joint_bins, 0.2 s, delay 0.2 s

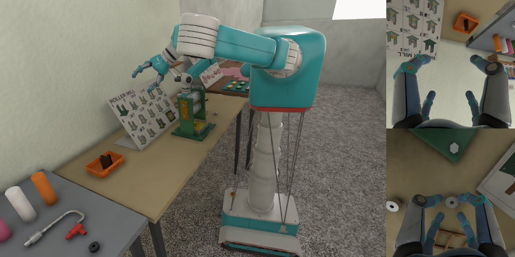R joints 65 40 -84 75 -100 66 -104, 506 -226 36, 0 1 -100, 89 -46 0, 40, tips 0 -27 123, 27 0 123, 0 27 123, -27 0 123. L joints 97 67 -85 121 -129 75 -134, 545 237 382, 77 10 -63, -53 66 -54, 96, tips 0 55 123, 55 0 123, 0 -55 123, -55 0 123. Torso joints 492. Base. Camera 152 1015 619, 22 -84 -49, -97 -22 -6

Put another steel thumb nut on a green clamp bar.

127 125 128 123 128 126 126 63 128 127 129 130 128 128 128 130 128 127 128 129 128 128 128 128 128 128 128 195 128 128 128 128 128 128 128 128 128 128 128 128 128 128 128 128
